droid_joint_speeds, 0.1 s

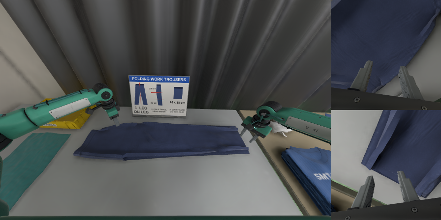R joints 88 76 -102 106 -95 77 -97, 506 -466 84, -1 0 -100, 79 62 -1, 43. L joints 78 53 -82 101 82 -90 -6, 592 298 127, 0 0 -100, 80 60 0, 48. Torso joints 632. Base. Head 0 42. Camera 138 -1 630, 74 0 -67, 0 -100 0

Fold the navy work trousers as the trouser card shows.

[-0.01, -0.03, 0.00, -0.06, -0.02, -0.08, -0.60, 0.58, -0.07, 0.25, 0.08, 0.13, -0.01, 0.00, 0.52, 0.54, 0.007, 0.000, 0.000, 0.00, 0.00, 0.00]
